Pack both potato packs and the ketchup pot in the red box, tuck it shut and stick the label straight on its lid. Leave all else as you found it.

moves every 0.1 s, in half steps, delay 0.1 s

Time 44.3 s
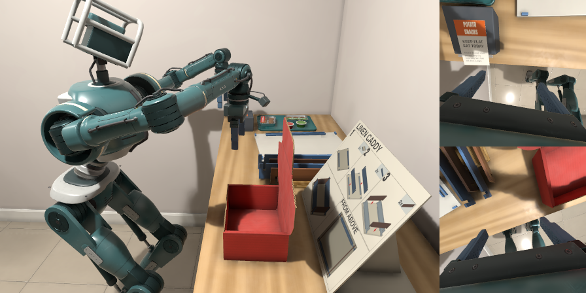C523 R512601494500600501477501403110e464559438 L500605618500600499478499403110e439584648

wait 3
L503502501500502500500
L504502505498506501500
L505502507498508501500
L507502506498508501500
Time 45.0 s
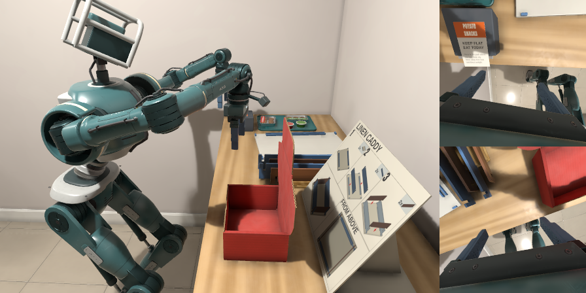C523 R512601494500600501477501403110e464559438 L501606618500600498474498403110e439583648

L508504508499510498500
L508504509497512499500
Re500500500 L511504510497512499500e506508498
L512506512498514501500e506508498
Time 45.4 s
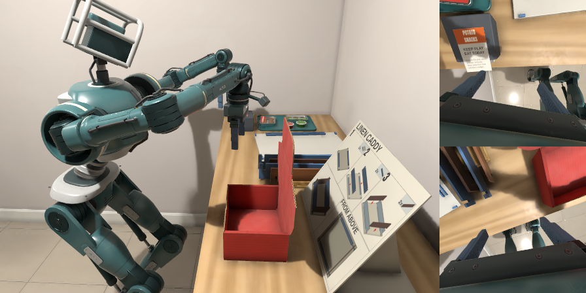C523 R512601494500600501477501403110e464559438 L502607620500600497467497406110e439584648

L514506513497518499500e506504498
Re500500500 L515508515497520499500e506504498
L515508515497520499500e506504498
L516508517497520499500e506504498
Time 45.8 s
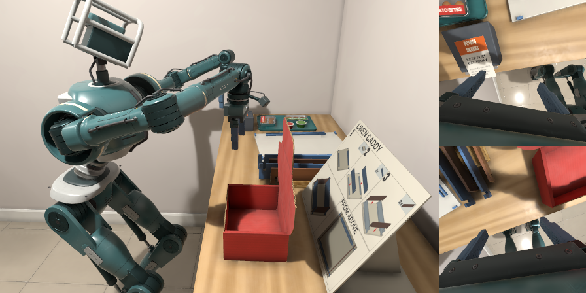C523 R512601494500600501477501403110e464559438 L506608623500600495454495411110e441585648

L517508519497522499500e506504498
L517508519499524498500e506506498
L517508519499524498500e510502498
L518510521499524498500e510500498
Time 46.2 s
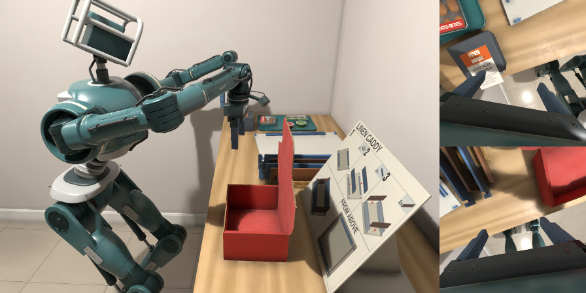C523 R512602494500600501477501403110e464559438 L509610627500600493439495421110e442586647

L517508523499524498500e510500498
L517508523499526498500e510498498
L518510521499528498500e508500499
L517508523501526497500e508498499
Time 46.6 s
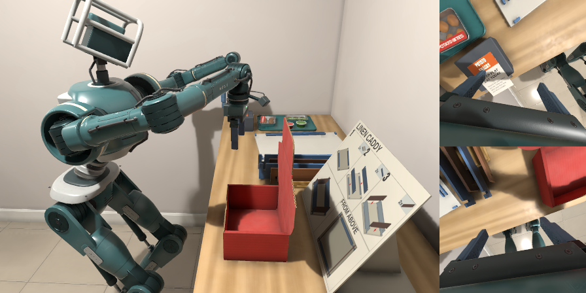C523 R512601494500600501477501403110e464559438 L513612632500600492425495434110e444585647

L516506526501526497500e510500498
L516506526502526499500e508498499
L515506524502526499500e510496498
L513506525502526499500e506494499
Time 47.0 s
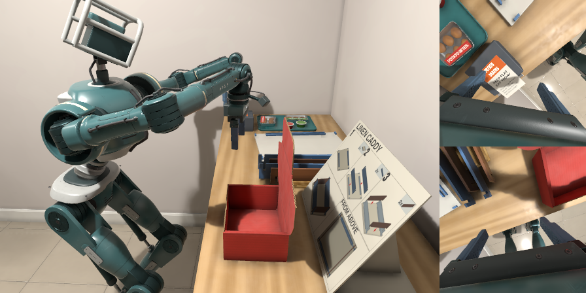C523 R512601494500600501477501403110e464558438 L516613638500600493414497450110e446585646

L511504526502526499500e504494500
L510504528504524498500e506494499
Re498500501 L510502528504522498500e504494498
L507502527502522499500e504494500
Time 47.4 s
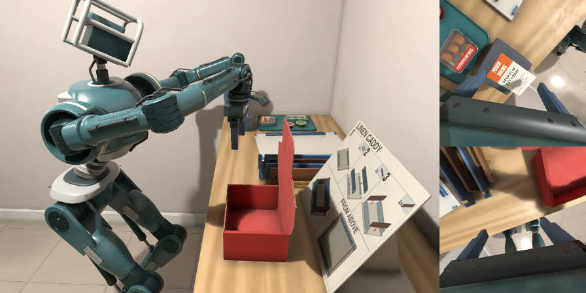C523 R512601494500600501477501403110e464558438 L518614644500600495406498466110e448584645

L506498528502522499500e504494500
L505500526504520498500e503494501
Re500502500 L504500524504518498500e502492499
L501500523504516500500e502494499
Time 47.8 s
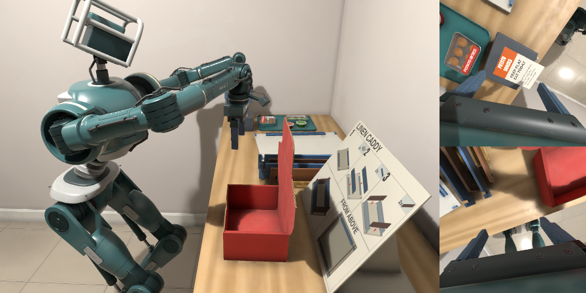C523 R512601494500600501477501403110e464558438 L519614649500600497402499481110e448582645

Re500502500 L503498523504516500500e502492499
L502498521503514501500e504494498
L502498519502512499500e502496499
L499500518502510499500e500496500
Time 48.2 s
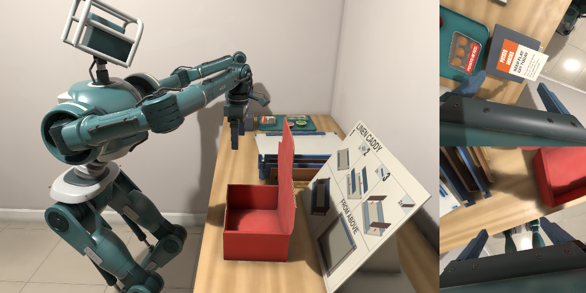C523 R512601494500600501477501403110e464558438 L520614654500600499400500492110e449581645

L498498516502508499500e499496498
Re498500501 L498498512502506499500e500494500
L499498507502506499500
L501498506
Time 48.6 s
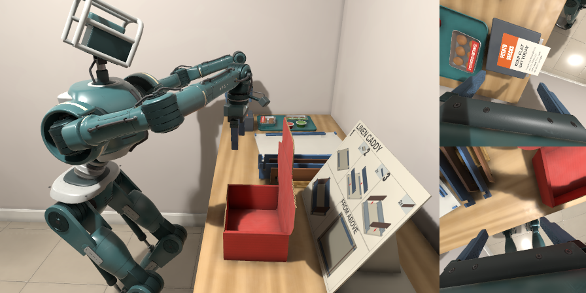C523 R512602494500600501477501403110e464558438 L520614657501600500400501497110e449580645

L499500503501502502500
hold
L500500500
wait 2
B500501499
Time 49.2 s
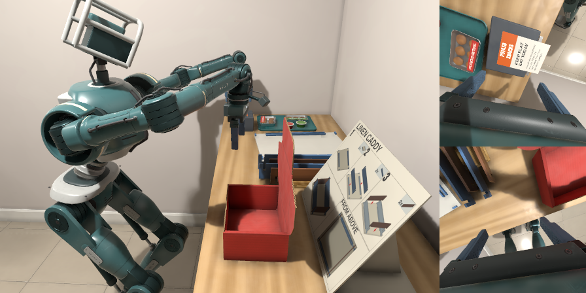C523 R512601494500600501477501403110e464558438 L520614657500600500400500498110e449580645

B502506495
B504513488
B507520481
B509526476
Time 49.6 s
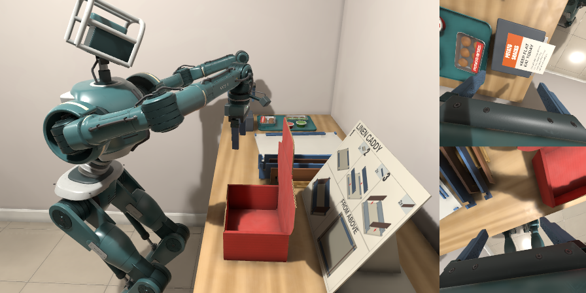C523 R514601495500600501474501404110e464558440 L527614657500600500400500501110e456580647

B510530473
B510533470
B511533470
B510531471
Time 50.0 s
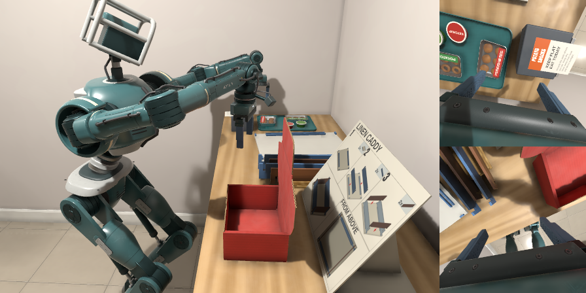C523 R519601497500600501466501406110e464558447 L545614658500600500400500510110e474580654

B509527475
B507522480
B505516486
B503508492
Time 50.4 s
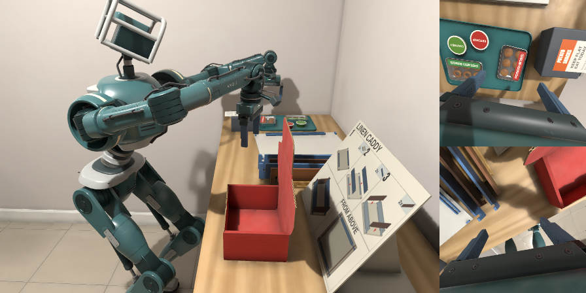C523 R523601498500600501460501408110e465558451 L559614657500600500401500516110e488580657

hold
hold
hold
hold
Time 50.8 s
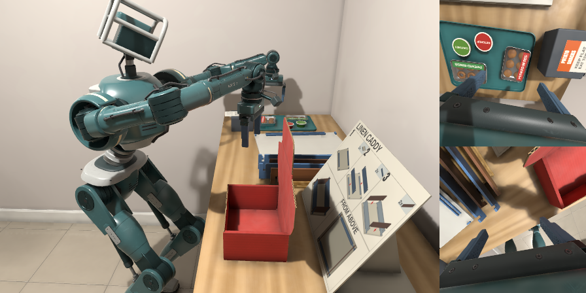C523 R523601498500600501459501409110e465558451 L560614656500600500401500516110e489580657

hold
L500504500500500500490
L498528501
L494554501
L492576501500498500500
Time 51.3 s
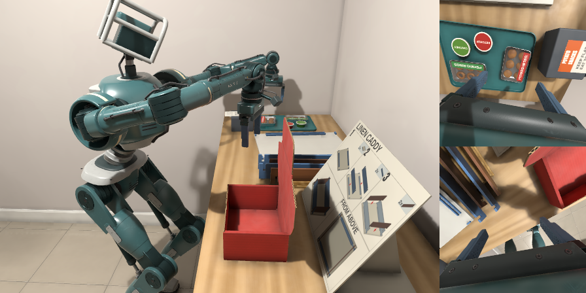C523 R523601498500600501459501409110e465558451 L560618656500600500401500516100e487581658

L492584501
L494576501
L496564502
L498552501
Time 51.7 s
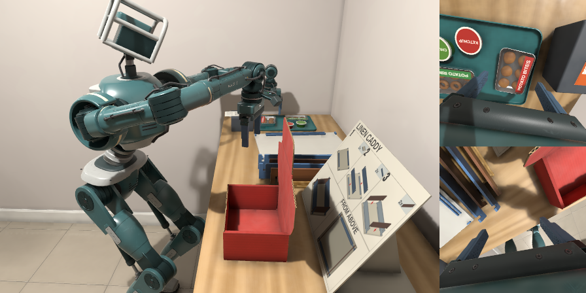C523 R523601498500600501459501409110e465558451 L559634656500600500401500515100e484582660

L500542500
L500524500
hold
hold
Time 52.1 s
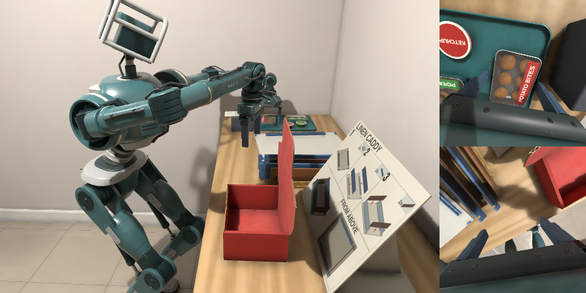C523 R523601498500600501459501409110e465558451 L558642657500600500401500515100e484583660

L500498500500500500474
hold
hold
hold
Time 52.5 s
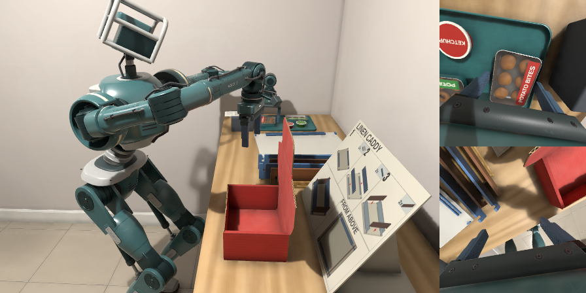C523 R523601498500600501459501409110e465558451 L558641657500600500401500515084e484583660

hold
hold
L500500500500500500493
L500500500500500500504
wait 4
R473500477 L500470500
R445500452 L499442494
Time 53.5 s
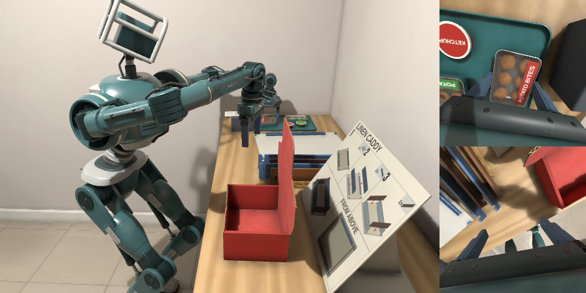C523 R521602497500600500459500409110e464558449 L559639657499600500401499515080e484582660

R426498434 L493428468499496498500
R421500434 L487436438500492500500
R421500432e429502426 L482452417500486500500
R420500430e422502431 L479468400500480500500
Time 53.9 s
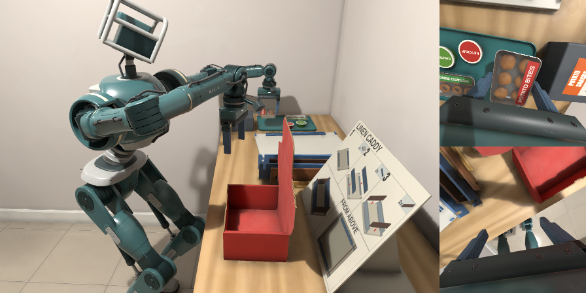C523 R505601483501600501459501409110e450559432 L556626645500600500400500509080e483581661

R418500431e418506435 L476476393500474500500
R418500431 L477480390499470498500
R419498428 L476484388499468498500
R420500430 L475486391498468501500
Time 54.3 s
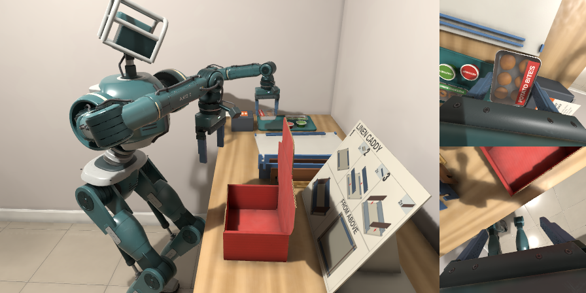C523 R487601468501600501459501409110e432562419 L550622622501600501401501488080e487582659

R418500431 L476486388498468501500
R418500431 L476488388499466498500
R420498430501500502500 L474488389499466498500
R421500432 L475488391497466499500
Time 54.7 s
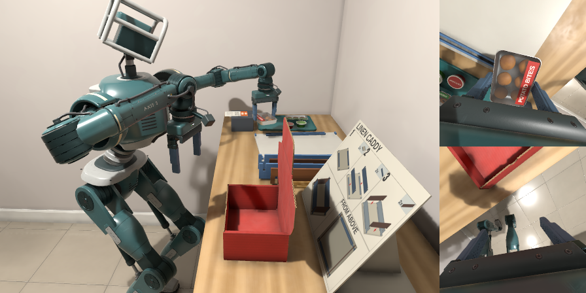C523 R470601453501600501459501409110e410567412 L545619599501600501406501465080e496583652

R428500439 L477490390498468501500
R445500452 L475492391500468500500e557486445
R468500472 L474492389499466498500
R489500490 L475490391499466498500
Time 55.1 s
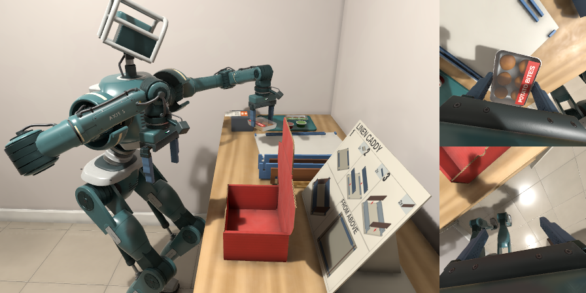C523 R458601443501600501459501409110e395571411 L539617575501600501418501443080e508581640

Re500502500 L477492390498468501500e552492423
L477492390497468499500
L474492389499466498500
L474492389499466498500e536472411
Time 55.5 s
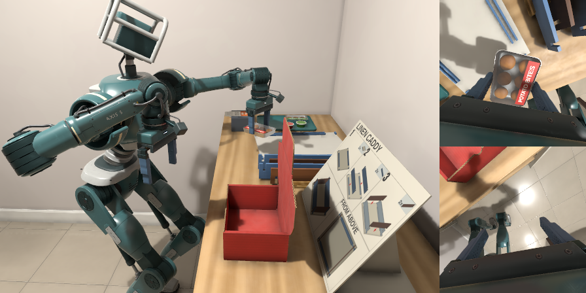C523 R458601443500600501459501409110e395571411 L533616552500600501434501425080e518580622

L475494391497468499500e527466412
L475492391497468499500e521476408
L475494391497468499500
L477494390499468498500
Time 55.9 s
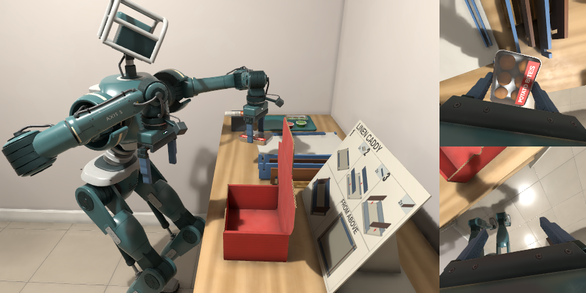C523 R458602443500600501459501409110e395572411 L528614528500600500454500411080e523574601

L475494391499468498500
L475494391497468499500
L475494391497468499500e485484395
L475494391497468499500e477482397
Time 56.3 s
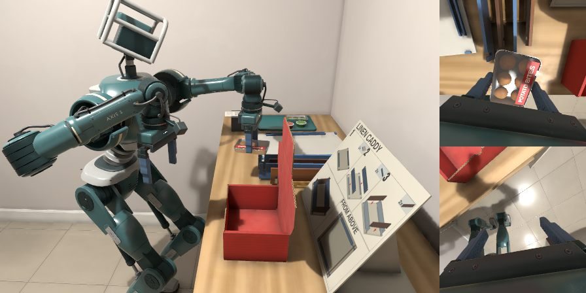C523 R458601443500600501459501409110e395572411 L522613505499600501476501403080e522572578

L475494391497472497500
L476496393499478498500
L479498407499488498500
L484502428497494499500
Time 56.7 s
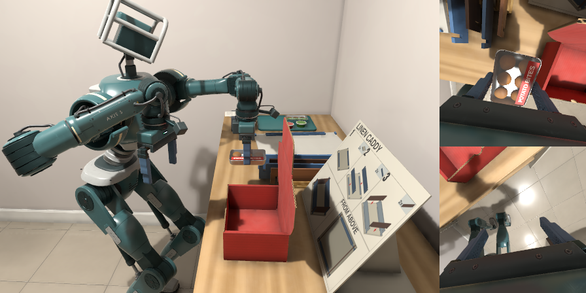C523 R458602443500600501459501409110e395571411 L517613482500600501493501400080e514570555

L494502461497498499500
R500500500
hold
hold
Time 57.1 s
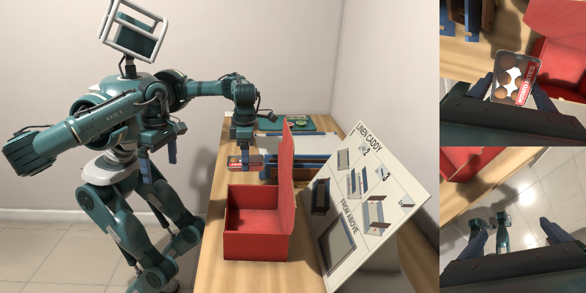C523 R458602443500600501459501409110e395572411 L516613477500600500494500400080e511570551

hold
B501497500
B503491500
B506485500
B509480500
